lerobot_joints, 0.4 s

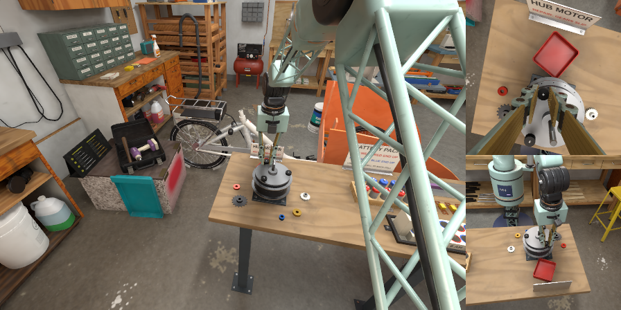R joints -25 43 88 0 49 9, 812 367 145, 0 0 -100, 28 -96 0, 23. Torso joints 148. Base. Camera 61 241 732, 74 29 -60, 36 -93 0
{"j1.pos": -25.2, "j2.pos": 43.4, "j3.pos": 87.6, "j4.pos": -0.1, "j5.pos": 48.9, "j6.pos": 8.8, "grip.pos": 13, "t1.pos": 148.3, "forward.pos": 0.0, "left.pos": 0.0, "turn_left.pos": 0.0}

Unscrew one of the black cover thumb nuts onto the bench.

{"j1.pos": -25.2, "j2.pos": 43.3, "j3.pos": 87.6, "j4.pos": -0.1, "j5.pos": 49.0, "j6.pos": -29.1, "grip.pos": 1, "t1.pos": 148.4, "forward.pos": 0.0, "left.pos": 0.1, "turn_left.pos": 0.0}
